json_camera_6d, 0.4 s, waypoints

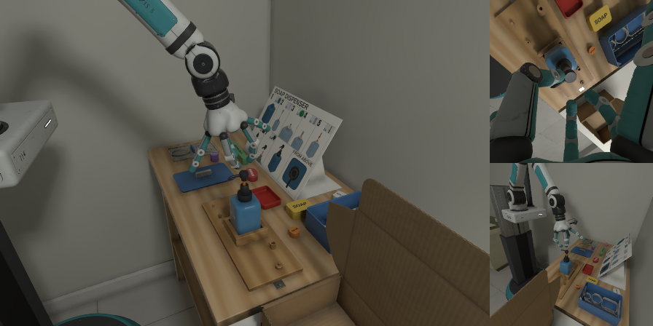R -15 -14 795, 30 80 52, 45 36 -82, 42, tips 0 -29 146, 112 -37 129, 17 23 146, -17 23 146, -113 -37 129. Camera 633, -2 -87 -49
{"arm": {"position": [-0.015, -0.014, 0.795], "rotation": [0.842, -0.475, 0.255, 0.450, 0.361, -0.817], "gripper": 0.042, "thumb": [0.000, -0.029, 0.146], "index": [0.112, -0.037, 0.129], "middle": [0.017, 0.023, 0.146], "ring": [-0.017, 0.023, 0.146], "little": [-0.113, -0.037, 0.129]}}

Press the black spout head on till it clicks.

{"arm": {"position": [-0.041, -0.045, 0.772], "rotation": [0.609, -0.792, 0.029, 0.380, 0.260, -0.888], "gripper": 0.042, "thumb": [0.000, -0.030, 0.146], "index": [0.113, -0.037, 0.130], "middle": [0.018, 0.024, 0.146], "ring": [-0.017, 0.024, 0.146], "little": [-0.113, -0.037, 0.129]}}
